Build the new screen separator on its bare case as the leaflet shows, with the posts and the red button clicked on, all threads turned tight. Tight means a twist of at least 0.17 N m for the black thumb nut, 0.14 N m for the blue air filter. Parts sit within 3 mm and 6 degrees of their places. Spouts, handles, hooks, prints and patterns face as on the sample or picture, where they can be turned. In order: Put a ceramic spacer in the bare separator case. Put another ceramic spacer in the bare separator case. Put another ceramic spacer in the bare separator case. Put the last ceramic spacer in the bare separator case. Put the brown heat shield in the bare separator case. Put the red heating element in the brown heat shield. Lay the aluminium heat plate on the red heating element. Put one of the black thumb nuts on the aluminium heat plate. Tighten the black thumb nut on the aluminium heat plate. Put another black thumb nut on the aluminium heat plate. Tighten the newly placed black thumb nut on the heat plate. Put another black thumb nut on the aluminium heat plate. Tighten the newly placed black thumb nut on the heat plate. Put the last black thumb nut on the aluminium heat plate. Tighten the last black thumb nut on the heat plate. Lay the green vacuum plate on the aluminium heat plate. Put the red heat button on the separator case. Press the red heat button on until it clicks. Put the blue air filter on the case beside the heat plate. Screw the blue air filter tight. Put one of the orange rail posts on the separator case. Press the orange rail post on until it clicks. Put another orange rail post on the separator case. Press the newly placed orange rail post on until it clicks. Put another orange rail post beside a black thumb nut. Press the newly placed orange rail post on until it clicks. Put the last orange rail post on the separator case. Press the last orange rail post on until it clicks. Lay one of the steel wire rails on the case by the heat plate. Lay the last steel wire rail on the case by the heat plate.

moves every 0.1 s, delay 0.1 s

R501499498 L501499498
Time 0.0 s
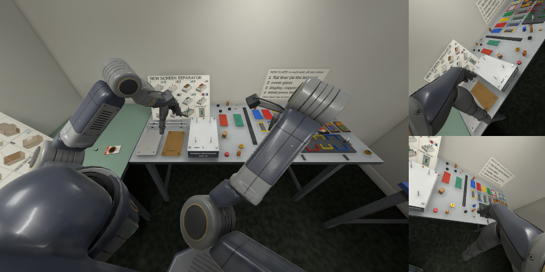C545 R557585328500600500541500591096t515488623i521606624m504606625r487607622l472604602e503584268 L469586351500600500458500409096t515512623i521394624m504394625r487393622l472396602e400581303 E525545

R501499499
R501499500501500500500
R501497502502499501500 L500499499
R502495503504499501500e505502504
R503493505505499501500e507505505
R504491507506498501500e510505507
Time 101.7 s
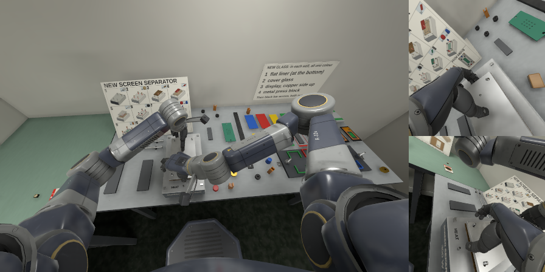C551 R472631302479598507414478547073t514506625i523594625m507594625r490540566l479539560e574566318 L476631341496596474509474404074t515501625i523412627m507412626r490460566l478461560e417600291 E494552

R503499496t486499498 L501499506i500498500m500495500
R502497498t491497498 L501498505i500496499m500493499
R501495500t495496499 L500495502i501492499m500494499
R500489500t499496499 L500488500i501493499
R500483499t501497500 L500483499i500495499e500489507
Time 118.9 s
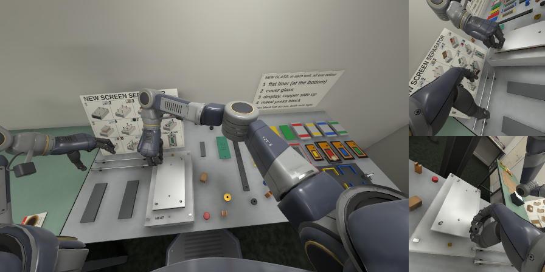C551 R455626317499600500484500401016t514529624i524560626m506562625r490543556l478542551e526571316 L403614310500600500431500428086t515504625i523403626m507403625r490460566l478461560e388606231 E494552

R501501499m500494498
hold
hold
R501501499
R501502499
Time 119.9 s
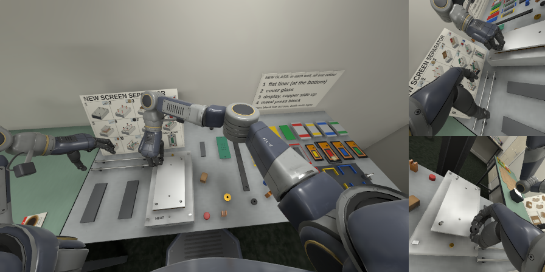C551 R455628317500600500475500403016t514529624i524560625m506561625r490543556l478542551e529573316 L403614310500600500431500428086t515504625i523403626m507403625r490460566l478461560e389606231 E494552

R501500499500551501500t502518495e553503509
R501500499499553501500m500492497
R500500499499551501500t503517495i498493498e541483504
R500500499500543501500e523459505
R501500499500534500500e508448503
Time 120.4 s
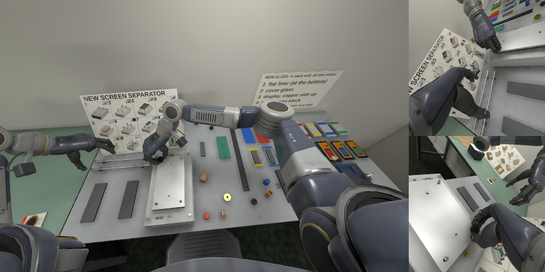C551 R455628317500600500409500459016t513530624i524560625m506561625r490543556l478542551e554572320 L403614309500600500431500428086t515504625i523403626m507403625r490460566l478461560e388606230 E494552

R501500499499530500500e498453500
R501500499499529501500
R501500499500529501500
R501500499500528500500
R501500499500528500500t505516495
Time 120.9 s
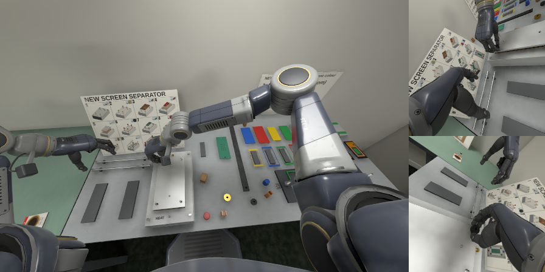C551 R455629317500600500401500517016t513530624i524560625m506561625r490543556l478542551e553548320 L403615310500600500431500428086t515504625i523403626m507403625r490460566l478461560e389607230 E494552

R501500499499529500500
R501500499499536500500e481506499
R501500499500543500500
R501500499500548500500e460508495
R501500499500553500500
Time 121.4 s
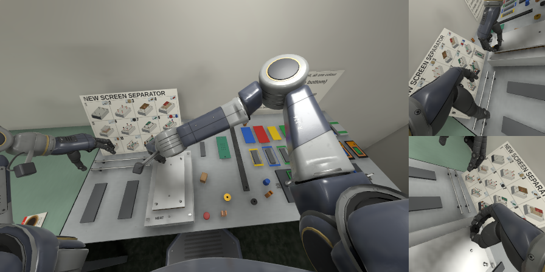C551 R455628317499600500430500571016t514530624i524561625m506561625r490543556l478542551e543545319 L403614309500600500431500428086t515504625i523403626m507403625r490460566l478461560e388606231 E494552

R501500499500556499500e451512489
R501500499500556499500
R501500499500551499500e458517485
R501500499499543499500
R502500498499529499500
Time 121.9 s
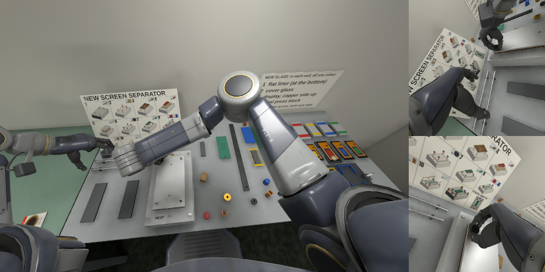C551 R455628318499600501521500598016t514530624i524560625m506561625r490543556l478542551e520551314 L403614310500600500431500428086t515504625i523403626m507403625r490460566l478461560e388606231 E494552

hold
R501500498500503500500
Rt503511497i499494498m500494497
hold
Rt501505499i500497499m500497499
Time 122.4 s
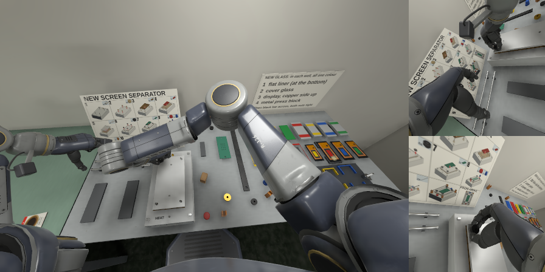C551 R455628317499600501545500589016t515530624i524560625m506561625r490543556l478542551e515555311 L403614310500600500431500428086t515504625i523403626m507403625r490460566l478461560e388606231 E494552

R501499499t499500500i499500500m500500501
R501497499t500498500i499501500m500501500
R501495498t500497500i499503500m500502500e499496499
R501492498t500497500i500503500m500503500e500493499
R501490498t500498500m500502500
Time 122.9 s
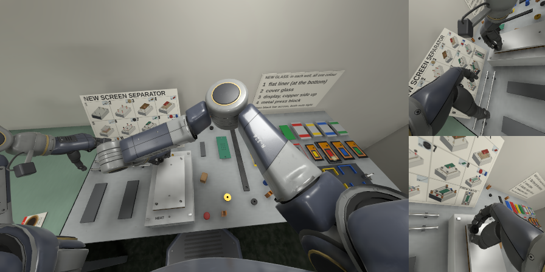C551 R455627317500600500545500589022t514527624i523564626m506564625r490543556l478542551e515554311 L403614310500600500431500428086t515504625i523403626m507403625r490460566l478461560e389606231 E494552

R501490498t500501500
R501492499t500501500i500503500m500501500r500499502l500499501
R501495500i500502500m500501500r500498506l500499503
Rt501500500m500501500r500499505l500499503
R501499499m500501500r500499503l501499505
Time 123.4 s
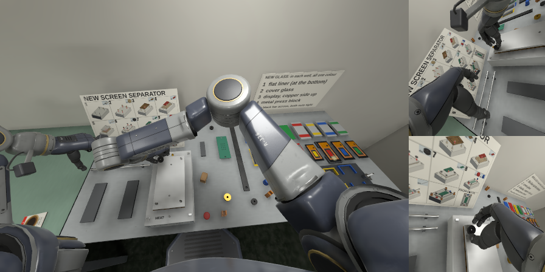C551 R455623317500600500545500589025t514527624i524567626m506566625r490541560l478541553e516551311 L403614310500600500431500428086t515504625i523403626m507403625r490460566l478461560e388606231 E494552

Rr500500502
Ri500498500m500499500r500499505l501499505
R501499499500491500500t500504500i500494500m500495500
R501499499500476500500i500494500m500495500e516490507
R502499500500462500500t500504500i500494499m500494499
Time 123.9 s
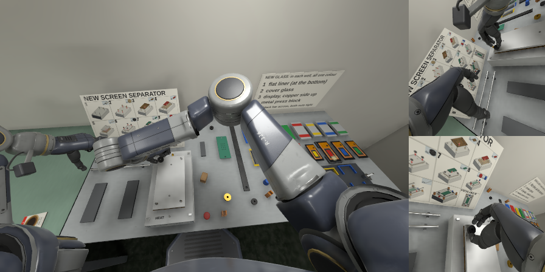C551 R455623317500600500535500594020t515528624i524563626m506564626r490540566l479539560e517551311 L403614310500600500431500428086t515504625i523403626m507403625r490460566l478461560e389606231 E494552

R502500499500452500500t500504500e538487514
R502500499500447500500m500497500
R502499499500446500500t500501500m500500501e550491512
R501499499500448501500t501509497i499495499m500495498r500500498l500500499
R501499499500452501500t500502500i500500501m500499500r499500500l500500499e542496505
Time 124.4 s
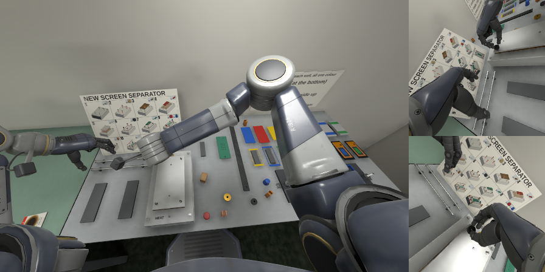C551 R455623317501600500446500584011t515533624i524559625m506559625r490540566l479539560e537544318 L403614310500600500431500428086t515504625i523403626m507403625r490460566l478461560e388606231 E494552

R501499499499457500500t500507498i500498499m500496498r500500499e529489500
R501499500500463500500t501514495i499494497m500494497r500500497l500500498
R500499500500469501500t499497501i500502500m500502501r500500501l500500501
R501499500500471501500
R501499501500471501500r500500502
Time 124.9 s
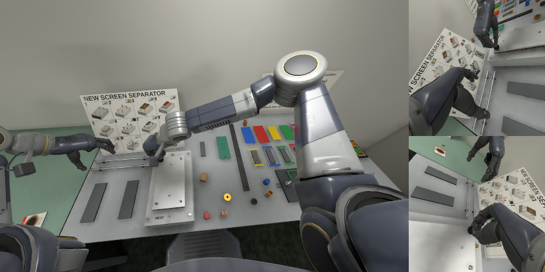C551 R455623317501600500405501532000t516543621i523555624m506554623r490540564l479539558e553543319 L403614310500600500431500428086t515504625i523403626m507403625r490460566l478461560e388606231 E494552

R501499501500470501500e514547506
R501500500500468500500e506558504
R501500499500466500500e495557500
R500499499501460500500e481554496
R501500500501453500500
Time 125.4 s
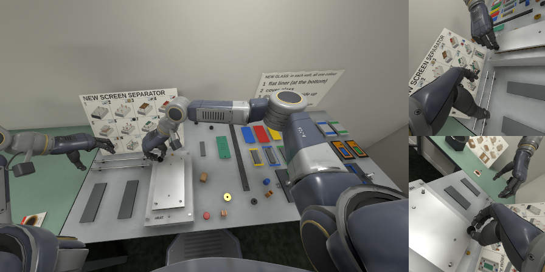C551 R455622317500600500405500468009t515534624i523559625m506559625r490540566l478539560e557566321 L403614309500600500431500428086t515504625i523403626m507403625r490460566l478461560e388606231 E494552

R502502499501449500500
R501500499501447500500
R501499499500451500500
R501498499500458500500
R501502499501473500500
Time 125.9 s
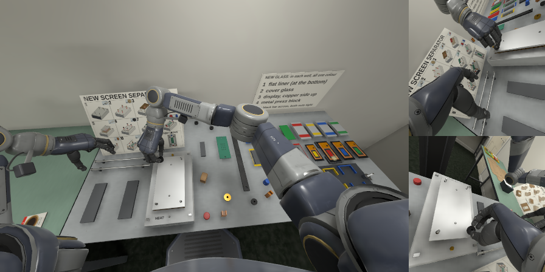C551 R455623317499600499468499405009t515534624i523559625m506559625r490540566l478539560e534575317 L403614309500600500431500428086t515504625i523403626m507403625r490460566l478461560e389606230 E494552

R501508500
R502509500501509500500e509503503
R503504500501525500500e529505509
R503504501501540499500m500502501e545510510
R503504501500550499500e553512508
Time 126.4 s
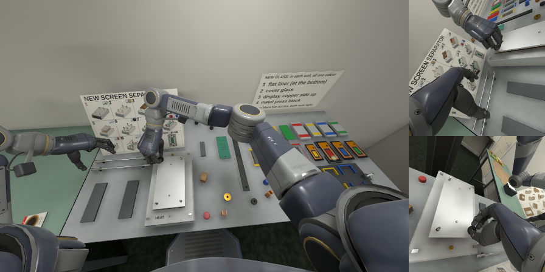C551 R455625317499600500460500408009t514534624i523559625m506558624r490540566l478539560e532574317 L403614310500600500431500428086t515504625i523403626m507403625r490460566l478461560e388606231 E494552

R503504501500553500500m500502502e553509505
R503504500500551500500t501502500m500501501e546503502
R503503499500547500500t501508498i500497499m500498500r500500498l501500498e536495501
R503503499500542500500t502513496i499495499m500495499r500500497l501500497e522480503
R502504499499538500500t502513495i499495498m500495498r500500497
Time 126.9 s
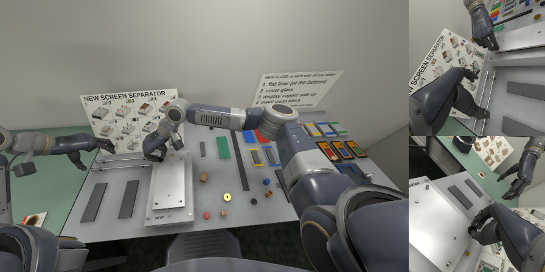C551 R455625318500600501403500475007t515536624i523557624m506559624r490540565l479539559e556576320 L403614310500600500431500428086t515504625i523403626m507403625r490460566l478461560e388606231 E494552

R503504498499536500500t501511497i499497499r500500497l501500497e505477502
R503504497499536500500t501509497i500498499m500497499r500500497e498479502
R502504497499536500500r500500497l500500498e492487502
R501503498500538500500t502504499i500498500m500501501r500500497l500500498e483499501
R501503498500542500500t503502499i499499500m500502501l500500498
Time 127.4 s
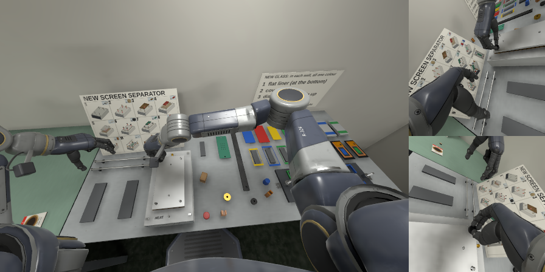C551 R455625317500600500409500541004t513538623i524558625m506556623r490540560l479539555e557564321 L403614310500600500431500428086t515504625i523403626m507403625r490460566l478461560e388606231 E494552

R501503498500547500500t502501500r500501498l500501498e465506499
R501503498500551500500t502500500i500501500m500503501r500502500l500501499e453503496
R500503499500554500500l500501501
R500503499500556500500t502501500m500502501r500501501e446511487
R501503498500555500500t502503499i500499500m500501501
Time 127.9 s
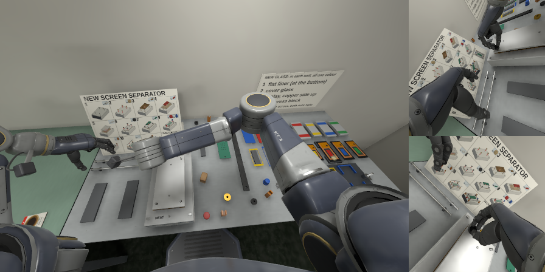C551 R455626317500600500478500598005t513537623i523558625m506557623r490541559l478540554e537567320 L403614310500600500431500428086t515504625i523403626m507403625r490460566l478461560e388606231 E494552

R501503498500548500500t503505499m500500501r500500499l500500499e457507483
R501502498500539500500i500498500r499501498l500501498e467495486
R501498498500524500500e481488492
R501493498500507501500t502503499i499499500r500501498
R501492499500488501500t501500500i499499500m500501501e507482505
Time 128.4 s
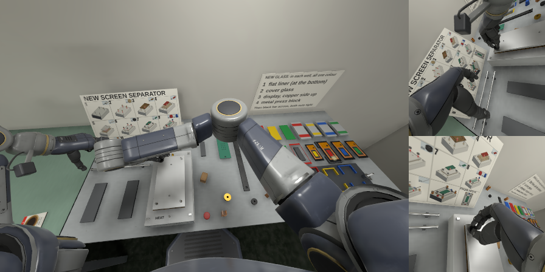C551 R455625317500600500544500590002t515541623i524558625m506557624r490542557l478541552e518567312 L403614310500600500431500428086t515504625i523403626m507403625r490460566l478461560e389606231 E494552

R502495500500472500500t500493501i500502500m500502501r500498505l500498504e519480510
R502498500500459500500t500494502e533487515
R502500499500450501500
R502500499500446501500r500500502l501500502
R502499499500446500500r500500502
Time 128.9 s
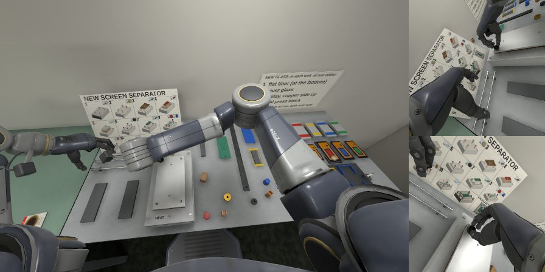C551 R455624317500600500478500597009t515535624i523559625m506559625r490541562l478539556e531560318 L403614310500600500431500428086t515504625i523403626m507403625r490460566l478461560e388606231 E494552

R501499499500449500500r500500502l501500502e548497506
R501499499500452501500r500500502
R501499499500456501500r500500502l500500502
R501500500500461501500e523501499 Le499500501
R501499501500465501500
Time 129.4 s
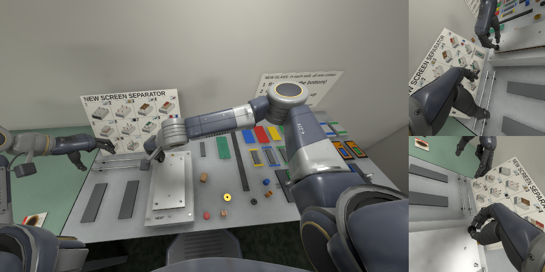C551 R455624317501600500409501542009t515535625i524559625m506559625r490541565l478539559e554560321 L403614310500600500431500428086t515504625i523403626m507403625r490460566l478461560e388606231 E494552

R501499501500466501500r500500501
R500499500500466501500
R500499500500466500500
R501500499500464500500
R501500499500459500500
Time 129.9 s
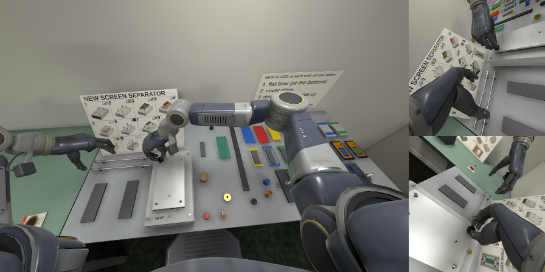C551 R455623317500600500402500480009t515535625i524559625m506559625r490541566l478540559e558567321 L403614310500600500431500428086t515504625i523403626m507403625r490460566l478461560e388606230 E494552

R501500499500454500500
R501500499501449500500
R500500500501447501500e446496494
R500499499500452501500
R501498499500460500500
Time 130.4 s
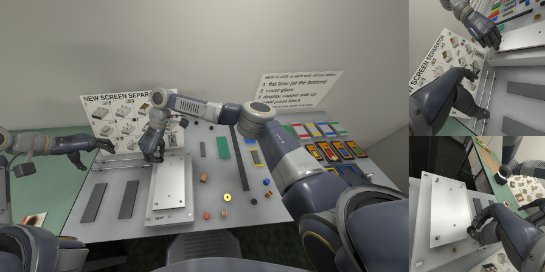C551 R455624317499600500455499411009t515535625i524559625m506559625r490541566l478540559e539573319 L403614309500600500431500428086t515504625i523403626m507403625r490460566l478461560e388606230 E494552

R502503499501475500500
R502509500
R503509500501510499500
R502504500501527499500e528504509
R502504501500541500500m500501501e546507511
